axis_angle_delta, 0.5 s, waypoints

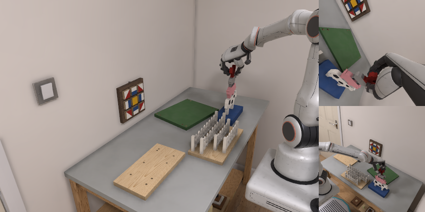R 494 -399 1044, 7 -55 -83, 100 7 4, 24, tips 21 45 175, 34 90 177, 9 91 177, -14 61 81, -32 59 73. Base. Camera -3 897 1453, 57 -71 -41, -79 -61 -4

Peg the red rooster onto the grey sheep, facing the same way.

position: 0.0 0.1 0.8; gripper: 4.0; thumb: 0.0 -1.0 0.1; index: 0.0 0.7 0.1; middle: 0.0 0.6 0.1; ring: 0.0 -0.3 1.1; little: 0.1 -0.2 0.9
base: 0.0 0.0 0.0
